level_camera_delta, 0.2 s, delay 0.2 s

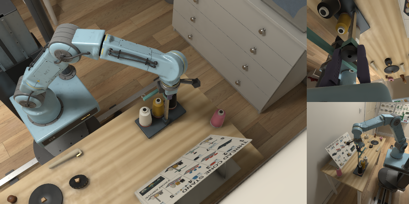R 51 945 524, 0 100 0, 24 0 -97, 28. Base. Camera 1228, -1 88 47, 100 1 0

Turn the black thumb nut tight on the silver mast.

R497499498500520500515 B500500500
